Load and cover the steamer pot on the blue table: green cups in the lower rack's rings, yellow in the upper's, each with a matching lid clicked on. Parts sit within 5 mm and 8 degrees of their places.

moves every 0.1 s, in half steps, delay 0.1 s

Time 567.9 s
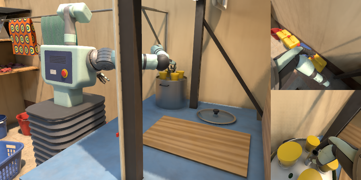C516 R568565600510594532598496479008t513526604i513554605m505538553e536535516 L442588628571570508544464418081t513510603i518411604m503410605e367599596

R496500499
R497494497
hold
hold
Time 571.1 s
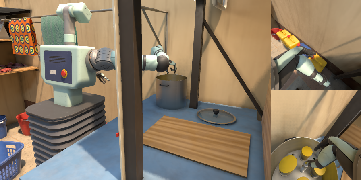C516 R567565600509594533599496484023t513515605i512564606m505537562e536536515 L442588628571570508544464418081t513510603i518411604m503410605e367599596

hold
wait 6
Ri500501500m500500501
Rt500494501i501507501m499500509
Rt500485501i503516501m499511529
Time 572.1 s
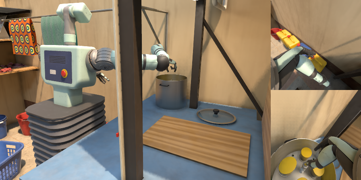C516 R567564600509594533599496484023t513515605i512565606m505537562e536535515 L442588628571570508544464418081t513510603i518411604m503410605e367599596

Rt500478500i505518500m499536541
Rt500480498i504516498m500549534
Ri505511497m501539516
Rm501524502
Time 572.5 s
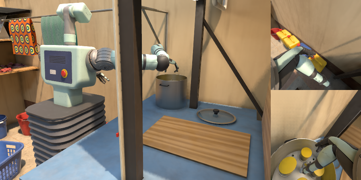C516 R567564600509594533599496484073t513493604i517584606m504573606e536535515 L442588628571570508544464418081t513510603i518411604m503410605e367599596

Rm501511499
hold
hold
R510496476t500505501i500490501m500493500
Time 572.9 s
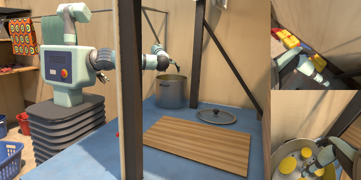C516 R567564600509594533599496484081t513490603i520589604m505589605e536535515 L442588628571570508544464418081t513510603i518411604m503410605e367599596

R522496450500502500500t500510501m500488500e505482452
R533496427t500508501
R542496415500502500500t500506500i500496500m500495500
R547498410500502500500i500496501
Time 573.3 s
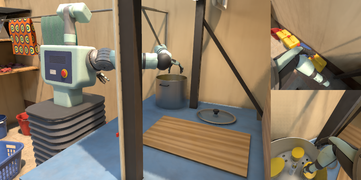C516 R574564588509594533598496483068t513498605i520579605m505578605e537532506 L442588628571570508544464418081t513510603i518411604m503410605e367599596

R550502413500504500500t500511501i500493501m500495500
R553506418t500501500i500499500m500499500
R555510418500502500500i500502500
R557516419500504500500m500502500
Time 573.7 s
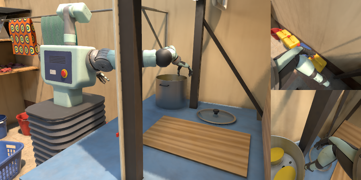C516 R585566569510594533598496481059t513504605i520575606m505576605e535525489 L442588628571570508544464418081t513510603i518411604m503410605e367599596

R558520423i500502500
R559524427498504500500
R561530430
R562538432500502498500
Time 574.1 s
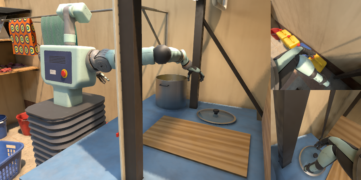C516 R599571553510594532598497478064t513501604i520578605m505577605e532520481 L442588628571569508544464418081t513510603i518411604m503410605e367599596

R562544436500504498500
R560550442
R557558447500504498500
R551568454
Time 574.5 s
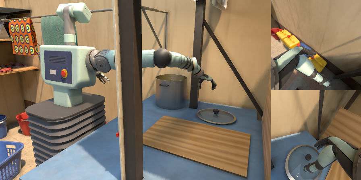C516 R613583539511594532597496477064t513501604i520578605m505577605e532525480 L442588628571570508544464418081t513510603i518411604m503410605e367599596

R545576463500504500500
R535584471
R525586479500504498500
R515572489
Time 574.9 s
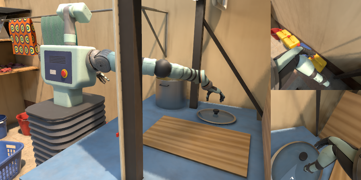C516 R623600531511594532597497475064t513501604i520578605m505577605e533538485 L442588628571570508544464418081t513510603i518411604m503410605e367599596

R505550497
R498524502
hold
hold
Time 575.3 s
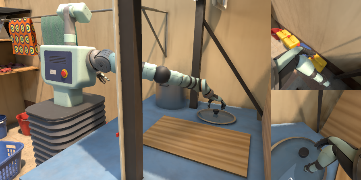C516 R625610530512594532596496474064t513501604i520578605m505577605e533547491 L442588628571570508544464418081t513510603i518411604m503410605e367599596

hold
B501500500
B508499500
B520499500
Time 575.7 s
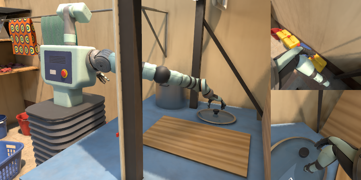C516 R625610530513594532596496474064t513501604i520578605m505577605e533547491 L442588628571569508544464418081t513510603i518411604m503410605e367599596

B526499499
B520499499
hold
hold
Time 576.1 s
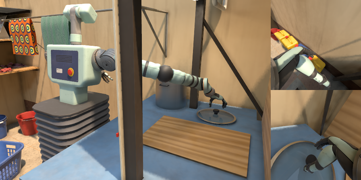C516 R631611539512594531596497473064t513501604i520578605m505577605e538547498 L448589637571570507545464418081t513510603i518411604m503410605e372599604

hold
hold
hold
hold
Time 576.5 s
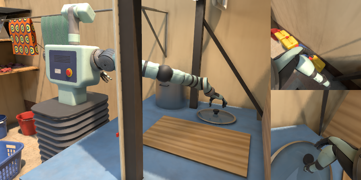C516 R630609536513594533596496473064t513501604i520578605m505577605e538547498 L446587634572569508544464418081t513510603i518411604m503410605e372599603

hold
hold
hold
hold
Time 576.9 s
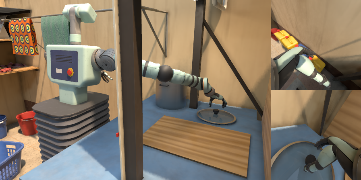C516 R630610537513594532596496473064t513501604i520578605m505577605e538547498 L447588635571570508544464418081t513510603i518411604m503410605e372599604

R496514499t500505500i500496500m500496500
R494534499m500495500
R494536499t500505500i500496500m500495500
R496530499t500505500i500496500m500495500
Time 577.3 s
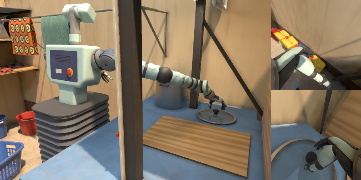C516 R630615537512594532596496473057t513505604i520575605m505574605e538549499 L447588635571570508544464418081t513510603i518411604m503410605e372599604

R497518497t500505500i500495500m500495500
R496510499m500495500
Rt500504500i500495500m500495500
Rt500504500i500495500m500495500
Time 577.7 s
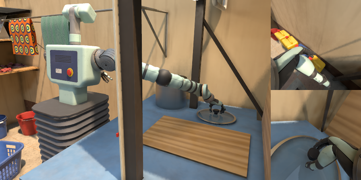C516 R630620537512594532596496473047t513509604i520570605m505568605e537553502 L447588635571570508544464418081t513510603i518411604m503410605e372599604

Rt500504500i500495500m500495500
Rt500504500i500495500m500495500
Rt500504500i500495500m500495500
Rt500504500i500495500m500495500
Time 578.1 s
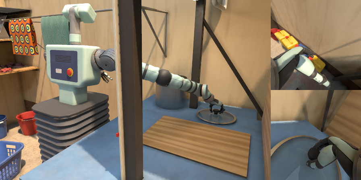C516 R630620537513594532596496473037t513514604i520564605m505562605e537553503 L447588635571570508544464418081t513510603i518411604m503410605e372599604

Rt500504500i500495500m500495500
Rt500504500i500500499m500495500
Rt499500500i500499500m500499500
Rt500510498i499494499m500496498
Rt502520495i499488498m500492496
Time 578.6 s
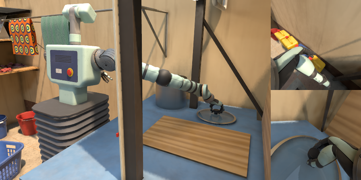C516 R630620537513594532596496473031t513516605i520562605m505558606e537553503 L447588635571570508544464418081t513510603i518411604m503410605e372599604

Rm500491496
Ri499488497
Rt502518495i499488497
Rt502519495m500493498
Ri498488497
Rt502520495i498487497m500492498
Rt502520494
Rt502521494
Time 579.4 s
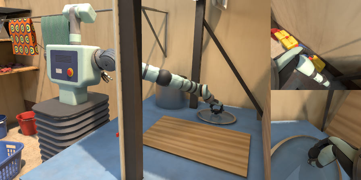C516 R630620537512594532596496473026t513519604i520560605m505555605e537554503 L447588635571570508544464418081t513510603i518411604m503410605e372599604

Ri498486497
R494490499t502522494m500492497
R494488499t503522493i498485496
Rt503523493m500491496
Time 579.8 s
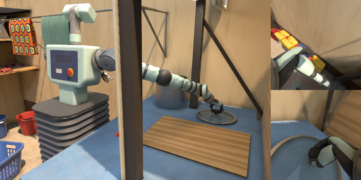C516 R630620537512594532596496473026t512519604i520560606m505555605e537553502 L447588635571570508544464418081t513510603i518411604m503410605e372599604

hold
Rt504524492
Ri498485496
R496490499t504525491i498484495m499491496
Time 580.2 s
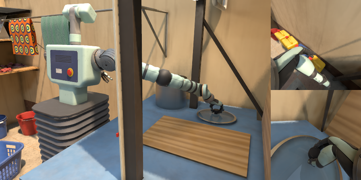C516 R630620537512594532596496473025t512520604i521560606m506555604e537553502 L447588635571570508544464418081t513510603i518411604m503410605e372599604

R496486499
R494482499
R494478499
R496470499
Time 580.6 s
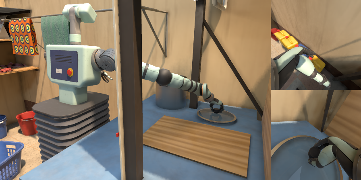C516 R630618537512594532596496473024t512521604i521560605m505554604e537552501 L447588635571570508544464418081t513510603i518411604m503410605e372599604

R496460499
R494460499
R494466499
R494474499
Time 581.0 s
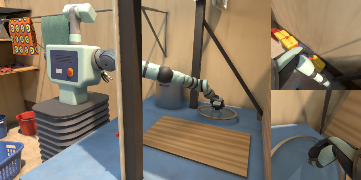C516 R630612537513594532596496473024t512521604i521560605m505554604e538549498 L447588635571570508544464418081t513510603i518411604m503410605e372599604

R496482499
hold
R496492499
Rt505524492i497483495m500491497
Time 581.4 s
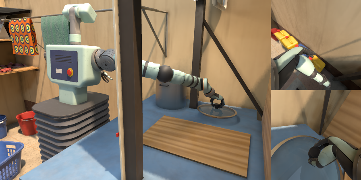C516 R630610537513594532596496473024t512521604i521560605m505554604e538547497 L447588635571570508544464418081t513510603i518411604m503410605e372599604

hold
hold
R496494499
hold
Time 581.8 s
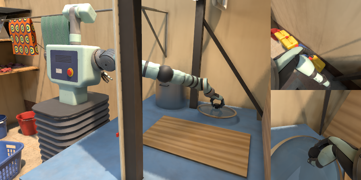C516 R630611537513594532596496473024t514520604i520560605m505554605e538547497 L447588635571570508544464418081t513510603i518411604m503410605e372599604

hold
hold
hold
Re495520503
Re491534502
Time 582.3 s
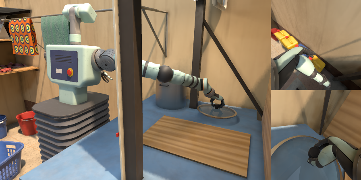C516 R630611537513594532596496473024t514520604i520560605m505554605e538547497 L447588635571570508544464418081t513510603i518411604m503410605e372599604

Re489538504
Re490538508
Re489538512
Rt502524492m500492497e488538516
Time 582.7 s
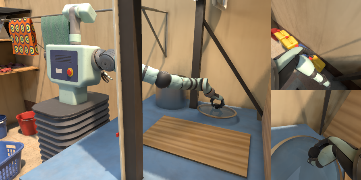C516 R630611537512594532596497473024t514520604i520560605m505554605e535555498 L447588635571570508544464418081t513510603i518411604m503410605e372599604

Re487538520
Re488536524
Re490530524
hold
